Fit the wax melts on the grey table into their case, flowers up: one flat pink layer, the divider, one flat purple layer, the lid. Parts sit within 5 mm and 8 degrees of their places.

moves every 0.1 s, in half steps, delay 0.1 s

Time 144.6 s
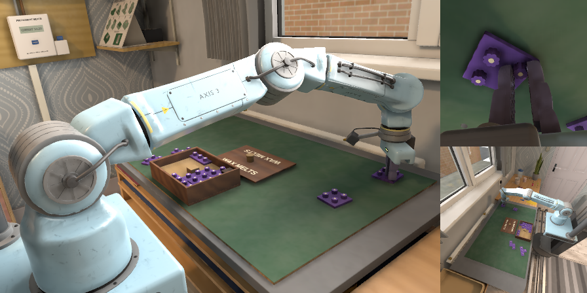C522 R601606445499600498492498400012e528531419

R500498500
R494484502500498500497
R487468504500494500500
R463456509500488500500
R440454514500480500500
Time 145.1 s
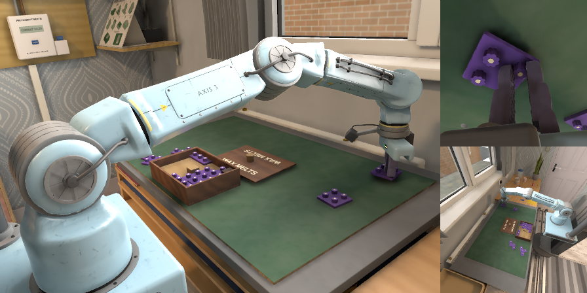C522 R599601446499600498495498400012e524523421

R418456521500472500500
R408464522500470500500
R403472523500468500500
R403476523500468500500
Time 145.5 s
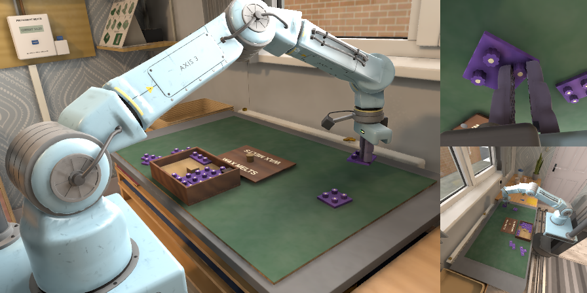C522 R578592450500600499518499402012e510503426

R403480523498468501500e432436517
R401480524498466501500e431442513
R401484524498466501500
R402486521500468500500
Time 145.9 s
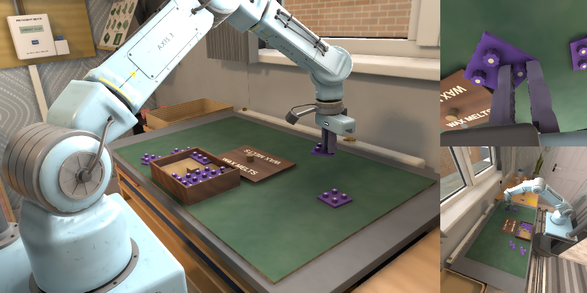C522 R556588455500600498543498409012e495489428

R403488523500468500500
R399490524501466502500
R399492524499466502500
R401492524498468501500
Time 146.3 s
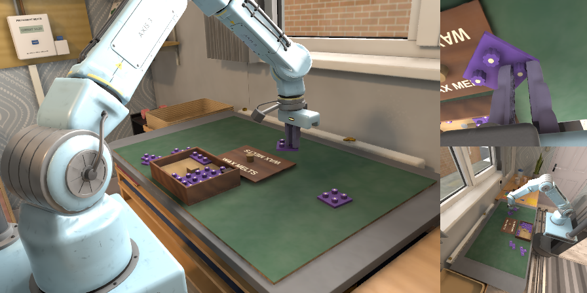C522 R537586460500600499561499421012e483480428

R401494524500468500500
R401496524500466500500
R403496523500466500500
R399498524500466500500
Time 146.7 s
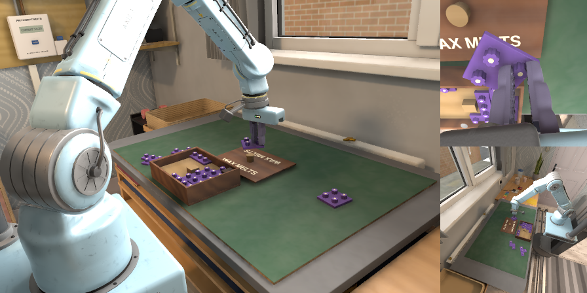C522 R516584465500600498579499439012e471474427

R401500524500466500500e447486504
R399504524500466500500
R401508524500468500500
R403510523499468502500
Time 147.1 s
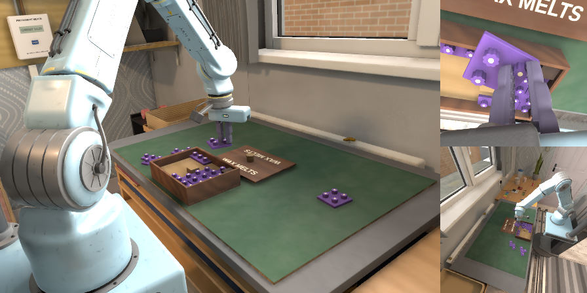C522 R494585470501600499592499461012e460471427

R411514523499470502500
R422520519500474500500
R447526512500484500500
R473524506500492500500
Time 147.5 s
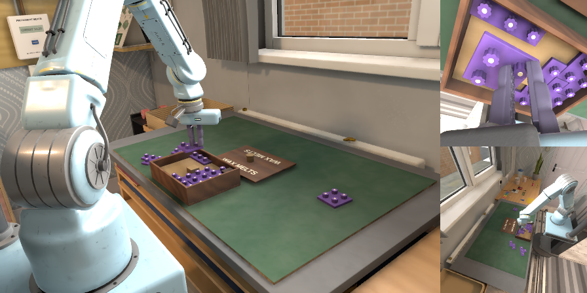C522 R476588474501600498598499481012e453473430

R492514502
hold
hold
hold
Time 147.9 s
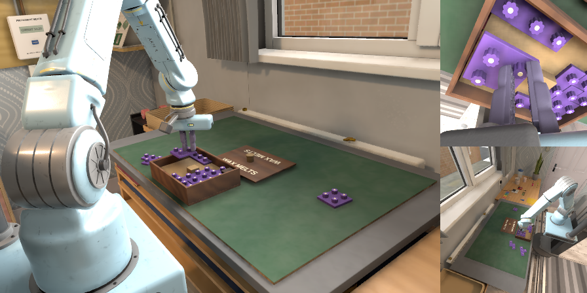C522 R474591475501600498598499482012e453473431

hold
R502516499
R502530499
R502534499
R500528500
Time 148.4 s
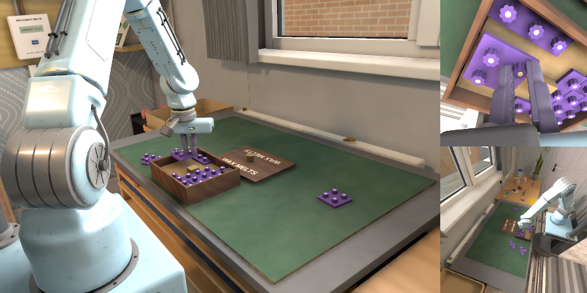C522 R474596474501600498598499482012e454476434

R499520504
R503510510
R502504508
hold
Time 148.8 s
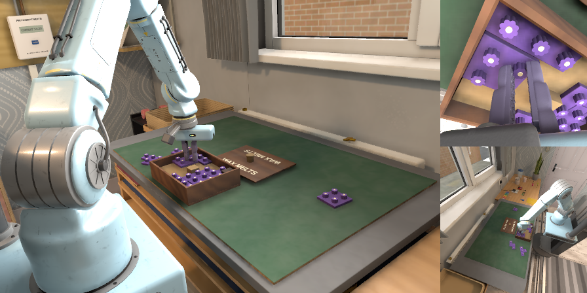C522 R474599476501600498598499482012e455479436

R501502502
hold
hold
R501502502502500499505
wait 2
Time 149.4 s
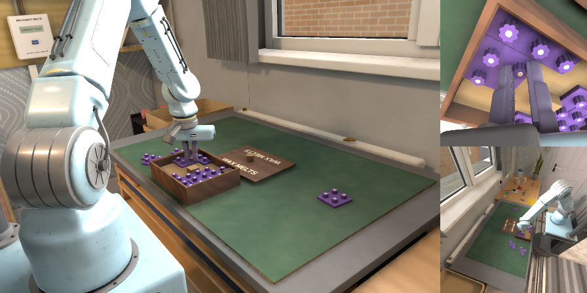C522 R474599476501600499598499482017e455479436

hold
hold
R498498501498500501500
R496484501
R496464501
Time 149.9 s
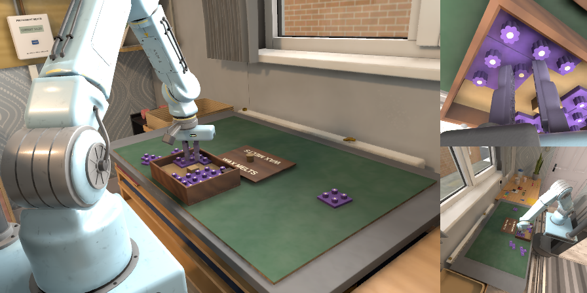C522 R474598476501600498598499482017e454478435

R492450515500496500500
R481446539500490500500
R468460566500484500500
R460484583500480500500e473526529
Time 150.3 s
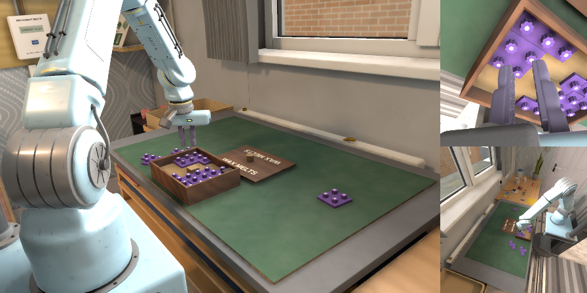C522 R470588484501600498599499489017e450475433

R456510591500476500500e476546545
R456528591500476500500e482558551
R460538583501480502500e488564550
R464546574502482501500
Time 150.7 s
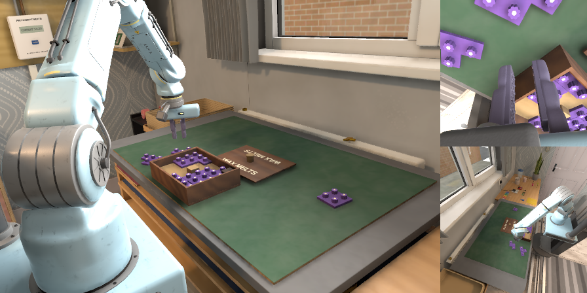C522 R461592503501600498600499506017e446487444

R474548552502488499500
R485540527500494500500
R495526510
hold
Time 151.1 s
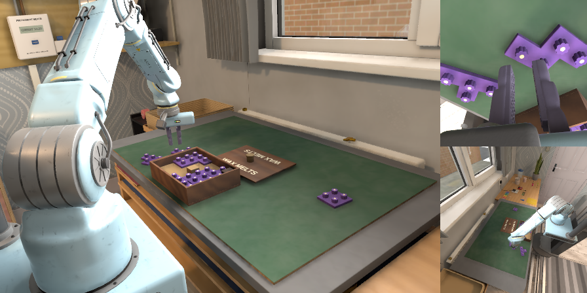C522 R457601511501600498599500513017e445496450

R502502501
hold
hold
hold
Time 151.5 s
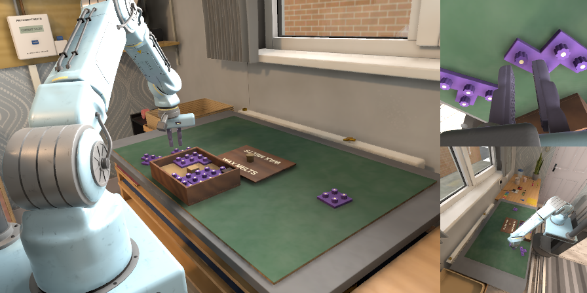C522 R457601511501600498599500512017e445497450

R499510498502498499500
R499520498
R500522500
R500518500
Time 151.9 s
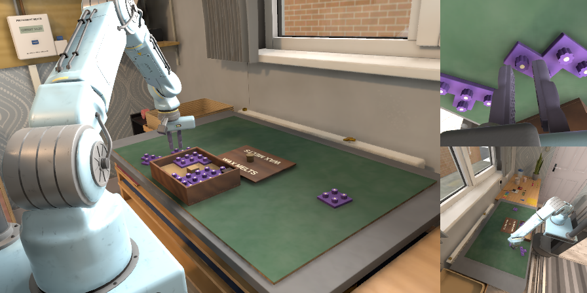C522 R457604511501600499599499513017e445498451

hold
R500502500
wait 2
R500500500500500500493
hold
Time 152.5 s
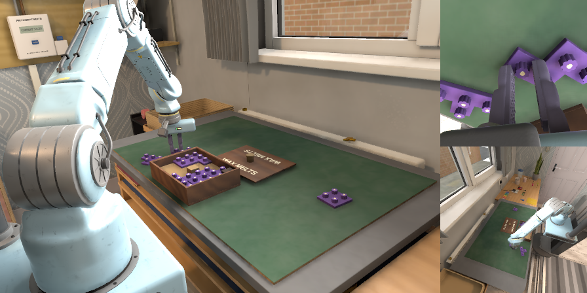C522 R457606511501600499599499513017e445499451

hold
hold
R499492498
R499476498500500500497
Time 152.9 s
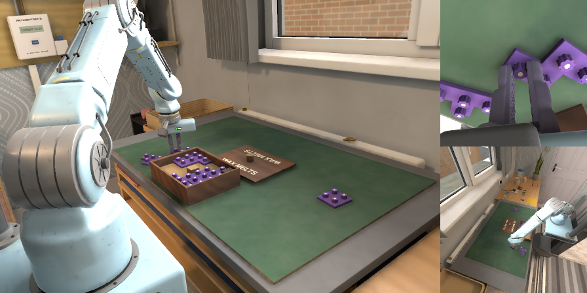C522 R457605511501600499599499513012e445499451

R507456488500502500500
R516438470500506500500
R527434450500512500500
R532440434500514500500
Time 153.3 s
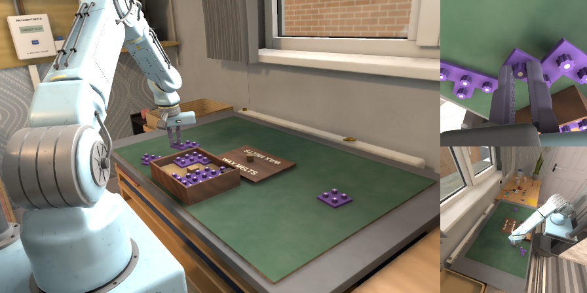C522 R459595506501600500599499510012e446488444

R539454421498516501500
R543464416498516501500
R544476411500518500500
R544488409500518500500e514456456
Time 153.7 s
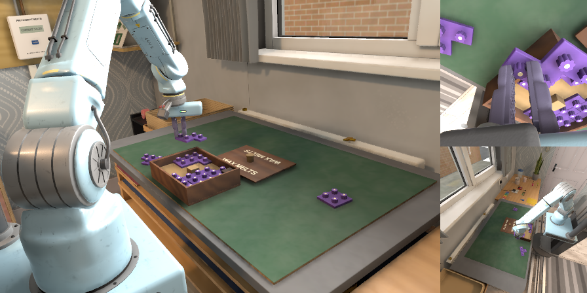C522 R469585487501600500600499496012e450475432

R543504416500518500500
R537520428500516500500
R527530446498512501500
R514530471
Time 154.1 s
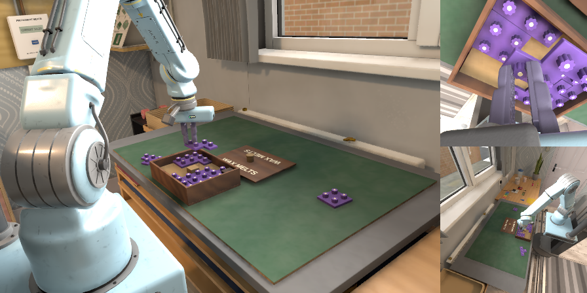C522 R477587472500600500599500485012e455470428

R505522490499502498500
R501510498
hold
hold
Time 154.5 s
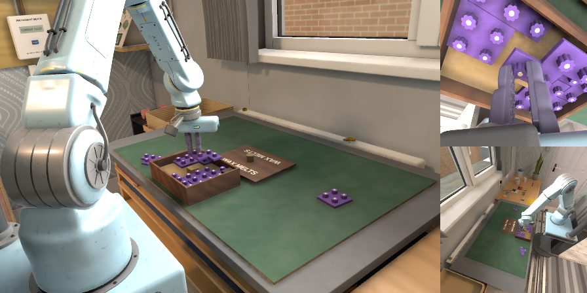C522 R478591469501600499599499483012e456472429

R500512500
R499524498498500501500
R500526500
R500522500
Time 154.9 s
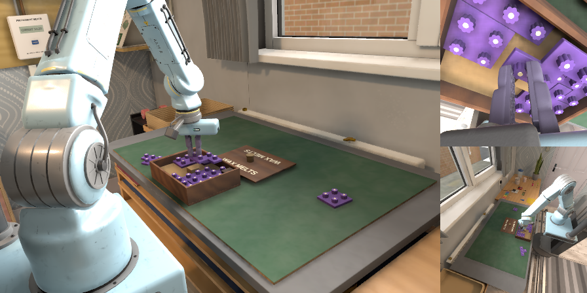C522 R478594469501600498599499483012e457474431

R500512500
R500504500
hold
R500500500
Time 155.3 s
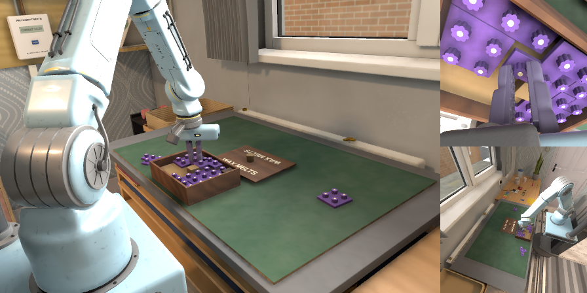C522 R478597469501600498599499483012e457475432

hold
R500502500502502499500
hold
R502506501
R502508499
R500508500
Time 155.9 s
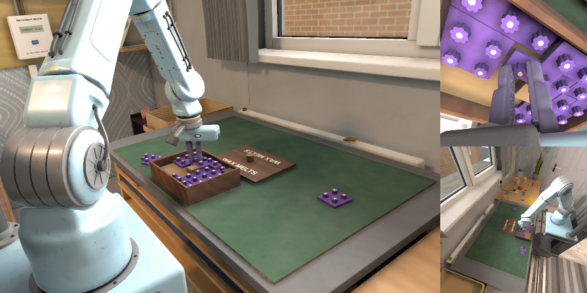C522 R478598469501600499598499482012e458476433

R500506500
R501506502
hold
R500502500
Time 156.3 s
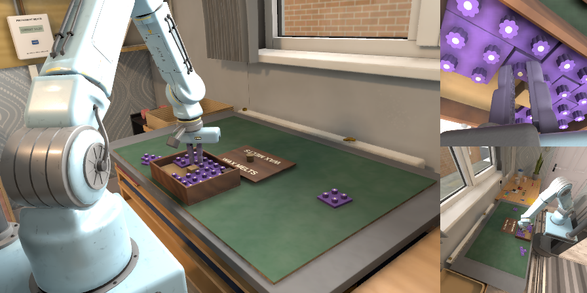C522 R478599469501600499598499482012e458476433

hold
hold
R500502500500500500505
hold
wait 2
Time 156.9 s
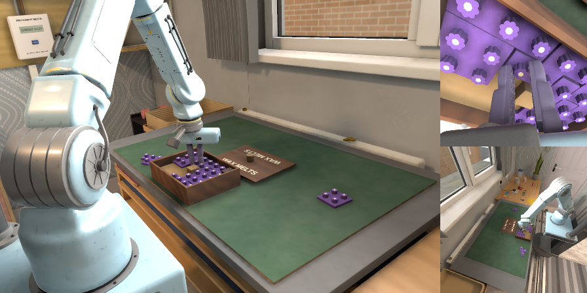C522 R478599469501600499598499482017e458477434

R500498500
R498496501
R498484501
R502464499
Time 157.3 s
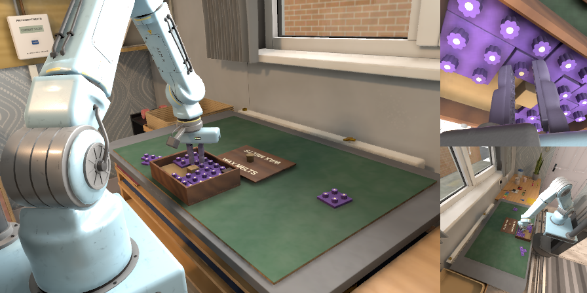C522 R478597469501600499598499482017e457476433

R518444490
R541434477500502500500
R565442466
R583456456500502500500
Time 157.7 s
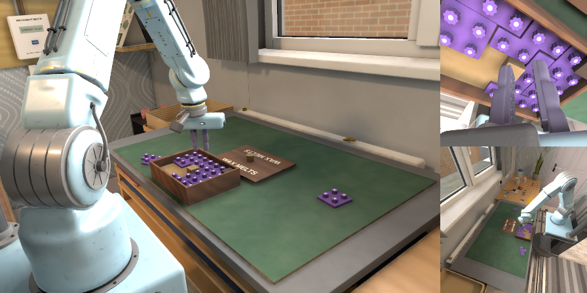C522 R486585465501600499598499481017e460468424

R592472451500504500500
R595486448
R596496450500502500500
R595502448500502500500e551508482
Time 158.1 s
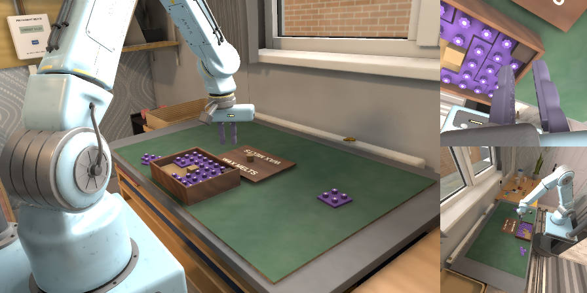C522 R506581455501600499598499479017e471466417

R593506449498504501500
R596510450
R596514450500504500500
R593518449
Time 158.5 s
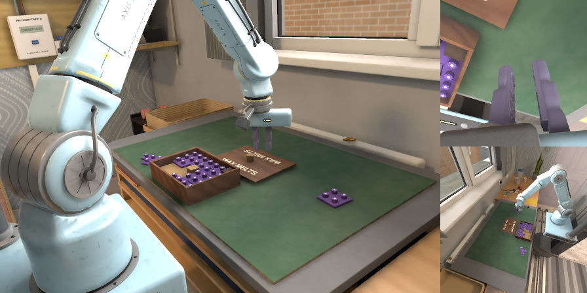C522 R529584442500600499597500476017e484469413

R592520451500502500500
R594524451500504500500
R592528451
R588532452500502500500
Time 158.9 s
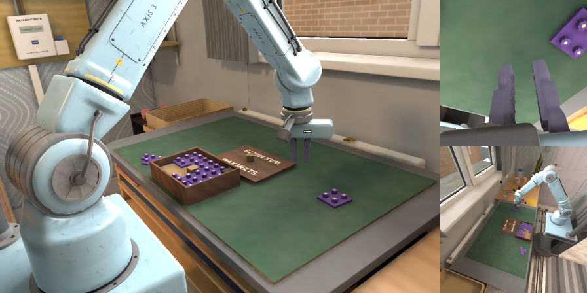C522 R549589431499600499597501475017e499475409

R583538456500502500500
R577544458
R555544469499502498500
R530538482
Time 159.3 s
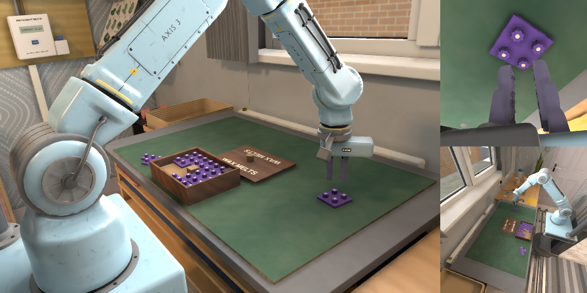C522 R563599424499600498596500473017e512485406

R511526495
hold
R501502502
hold
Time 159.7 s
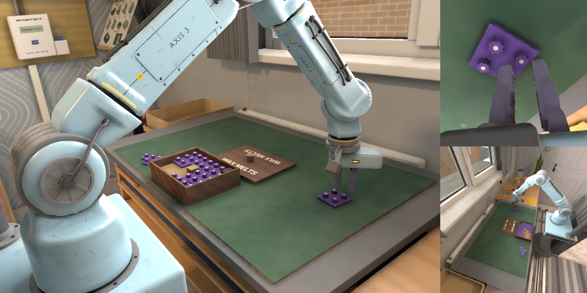C522 R564601423500600499596500473017e514487406

hold
R498510501502502499500
R498520501
R500522500
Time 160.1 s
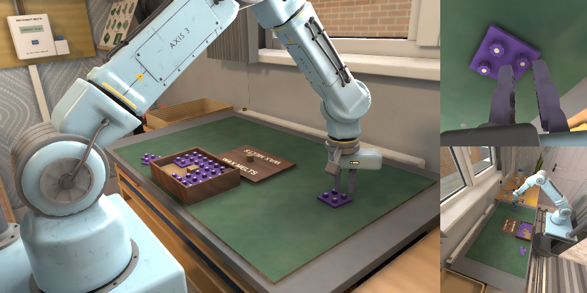C522 R564603424500600499596500473017e515488406

R502518499
hold
hold
hold
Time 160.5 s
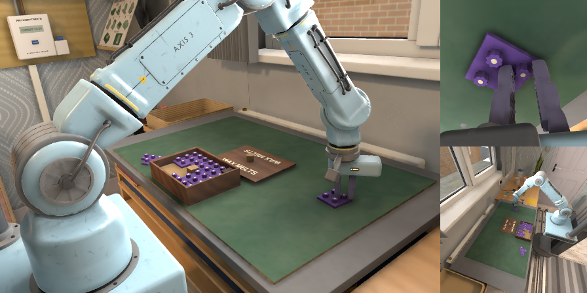C522 R564605423500600499596500473017e516490406

hold
R500500500501500502493
hold
hold
hold
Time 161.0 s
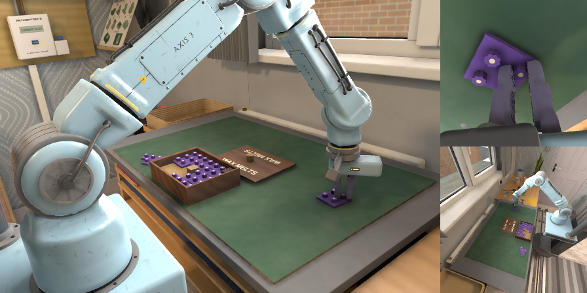C522 R564605423499600500596501473012e516490406

R498498501
R494484502500500500497
R487468506e475476508
R465454515e458462513
R441450526500498500500e445450512
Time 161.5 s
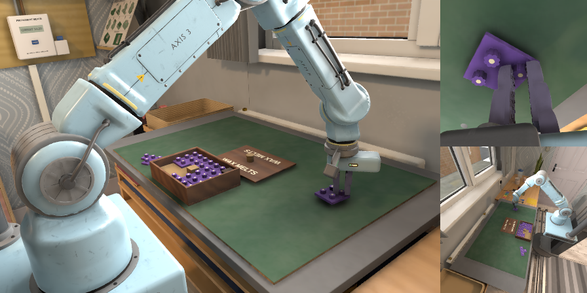C522 R562601424499600500596501472012e511485407

R424454531e439450512
R415462536498496501500e435454513
R406470541
R406474541500498500500
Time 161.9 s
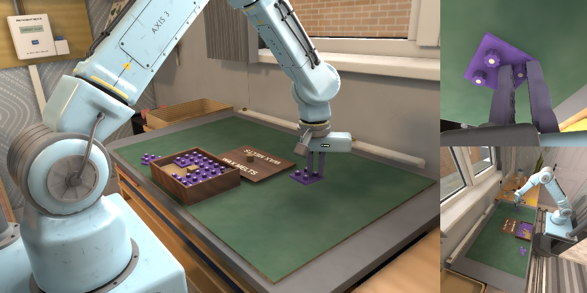C522 R545591432499600499597500475012e497475410

R406480541500496500500
R404482542
R404486542500498500500
R404486542500498500500
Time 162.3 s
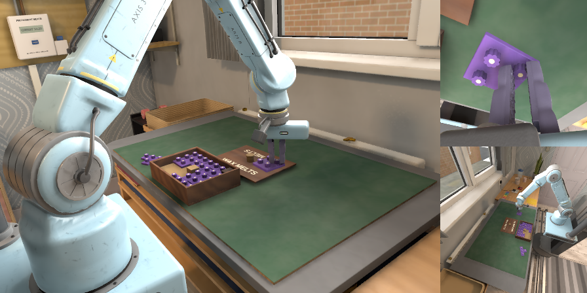C522 R525587441500600499597500476012e483469413

R406488541500496500500
R404492542
R404494542500498500500
R404496542501496502500
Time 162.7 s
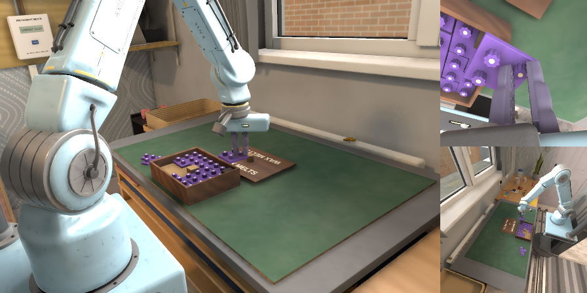C522 R504584450501600499598499478012e469465416

R406498541e439498519
R406502541500498500500e436500522
R402506542500496500500e439504521
R406508541
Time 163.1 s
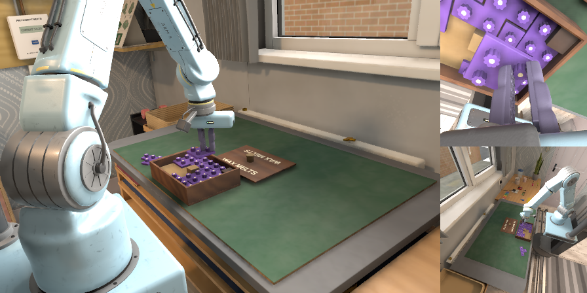C522 R480585460501600500598499481012e456465421

R413516537500498500500
R422522532500498500500
R450526521
R474524512
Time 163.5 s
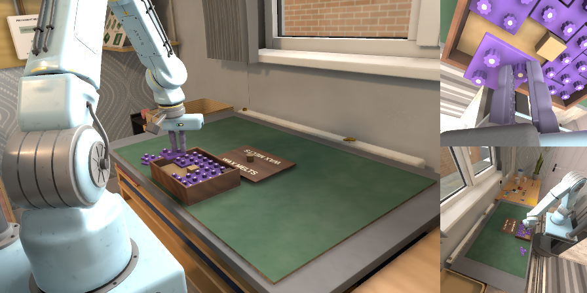C522 R465588466501600500598499482012e447468426

R491516505
hold
hold
hold
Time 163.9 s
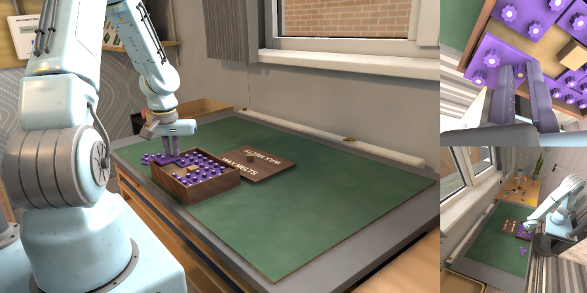C522 R463591467501600500598499482012e446470427

hold
R502512499500498500500
R502522499
R502526499499498502500
R501522502
